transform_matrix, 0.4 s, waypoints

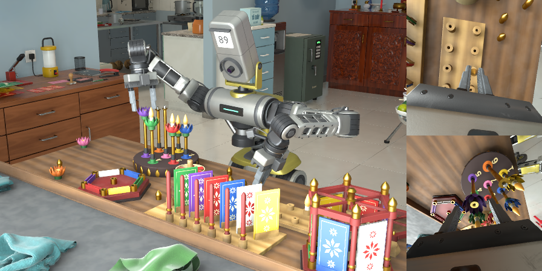R 426 -143 223, 6 20 -98, -96 29 0, 66. L 425 378 73, -1 -40 -91, -100 3 0, 15. Base. Camera 1665 1307 680, -70 -66 -29, -68 73 -1
right matrix: -0.286 -0.956 0.065 0.426 -0.935 0.294 0.200 -0.143 -0.211 -0.003 -0.978 0.223; gripper: 0.066
left matrix: -0.030 -1.000 -0.010 0.425 -0.914 0.031 -0.405 0.378 0.405 -0.003 -0.914 0.073; gripper: 0.015
base: 0.000 0.000 0.000

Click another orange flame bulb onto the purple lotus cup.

right matrix: -0.470 -0.874 0.122 0.461 -0.846 0.486 0.220 -0.165 -0.251 0.000 -0.968 0.253; gripper: 0.065
left matrix: -0.027 -1.000 -0.008 0.431 -0.914 0.028 -0.404 0.328 0.404 -0.003 -0.915 0.133; gripper: 0.000
